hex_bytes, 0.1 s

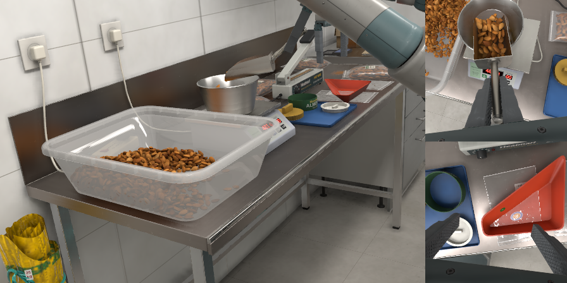R 415 339 1800, 0 100 0, 79 0 62, 128. L 194 216 1351, -46 88 11, 23 0 97, 14. Base. Camera 508, -3 33 94, 99 10 0

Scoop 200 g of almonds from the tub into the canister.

7FD80C8018008008000007F48047FC800800800FFF800800800
